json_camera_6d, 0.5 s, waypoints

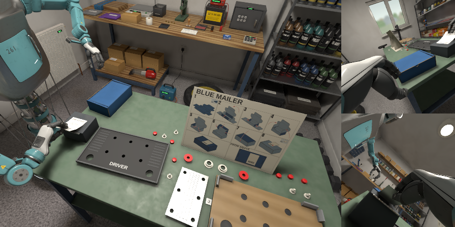R -456 65 758, 21 -19 96, 20 -95 -23, 0, tips 15 44 123, 21 55 125, 4 56 124. L -454 -282 1080, -2 94 35, -91 -16 37, 42, tips 15 -18 124, 21 -75 125, 4 -75 125. Base. Camera 1540, 6 -71 -70
{"right": {"position": [-0.456, 0.065, 0.758], "rotation": [-0.957, -0.239, 0.163, 0.199, -0.953, -0.230], "gripper": 0.000, "thumb": [0.015, 0.044, 0.123], "index": [0.021, 0.055, 0.125], "middle": [0.004, 0.056, 0.124]}, "left": {"position": [-0.454, -0.282, 1.080], "rotation": [-0.404, 0.311, -0.860, -0.914, -0.158, 0.373], "gripper": 0.042, "thumb": [0.015, -0.018, 0.124], "index": [0.021, -0.075, 0.125], "middle": [0.004, -0.075, 0.125]}, "base": [0.000, 0.000, 0.000]}

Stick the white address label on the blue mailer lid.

{"right": {"position": [-0.464, 0.040, 0.671], "rotation": [-0.958, -0.238, 0.162, 0.198, -0.952, -0.232], "gripper": 0.000, "thumb": [0.016, 0.049, 0.121], "index": [0.020, 0.050, 0.123], "middle": [0.004, 0.054, 0.124]}, "left": {"position": [-0.454, -0.282, 1.080], "rotation": [-0.404, 0.311, -0.860, -0.914, -0.158, 0.373], "gripper": 0.042, "thumb": [0.015, -0.018, 0.124], "index": [0.021, -0.075, 0.125], "middle": [0.004, -0.074, 0.125]}, "base": [0.000, 0.000, 0.000]}
